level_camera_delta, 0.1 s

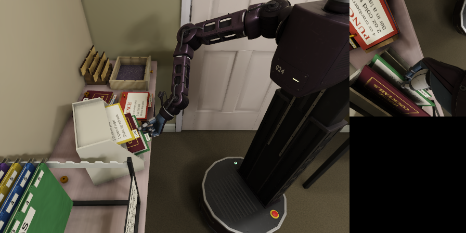R -123 634 555, -90 9 -44, 8 100 4, 1, tips 13 32 106, 20 45 106, 6 45 107, -8 34 56, -18 33 50. Base. Camera 1466, 2 70 71, 100 -3 0

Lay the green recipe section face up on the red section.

R511499505498500504499t506535478i496484490m498486489r500500497l500500498
